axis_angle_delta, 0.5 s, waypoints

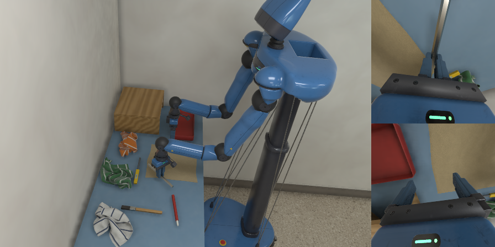R 486 -156 955, 0 0 -100, 0 100 0, 94. L 535 175 907, 1 0 -100, 73 69 1, 13. Base. Camera 471 1508 2245, -3 -81 -59, -100 -3 9

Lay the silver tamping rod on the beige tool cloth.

right position: 0.0 0.0 0.0
left position: -3.7 -13.8 -0.9; rotation: 0.00 0.01 -1.00 29.1; gripper: 0.9
base: 0.0 0.0 0.0
